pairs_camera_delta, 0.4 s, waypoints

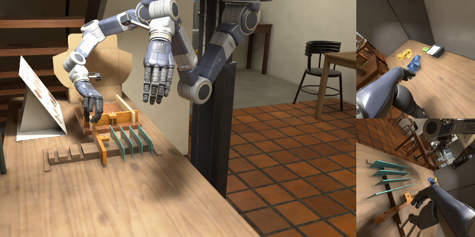R -323 1 1306, -11 99 0, 81 8 -58, 20, tips 15 29 125, 24 64 125, 6 64 125, -10 41 66, -21 39 59. L -81 -72 951, -18 92 34, -9 -36 93, 96, tips 15 12 123, 21 -106 124, 4 -106 125, -13 -107 122, -28 -104 102. Base. Camera 1328, 3 -94 -34

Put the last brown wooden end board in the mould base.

R: position x=+21 y=+23 z=-30 rotation rx=+8.9 ry=-24.6 rz=-6.0 thumb thumb_x=+0 thumb_y=+0 thumb_z=+0 middle middle_x=+0 middle_y=+0 middle_z=+0 ring ring_x=+0 ring_y=+0 ring_z=-1 little little_x=+1 little_y=+0 little_z=+0 | L: position x=+0 y=+0 z=+0 rotation rx=+0.1 ry=+0.0 rz=+0.1 | base forward=+0 left=+0 turn_left=+0.0
